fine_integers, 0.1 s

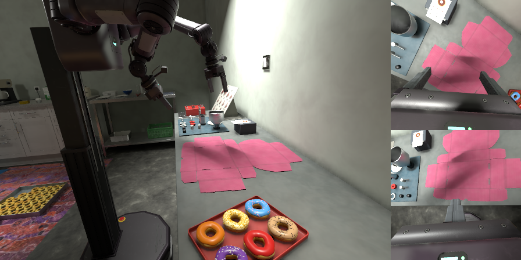R 335 -64 273, 52 18 -83, 5 -98 -18, 0. L 603 66 316, 21 1 -98, 39 -92 7, 110. Base. Camera 350 -918 431, 11 94 -31, 99 -14 -6
33540,-6368,27284,-28439,11,-8103,0,60276,6605,31623,30273,6248,3261,11000,0,0,0

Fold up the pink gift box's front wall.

32703,-6035,26235,-28272,-21,-8520,46,61358,3978,32835,31189,629,3773,11000,0,1,0
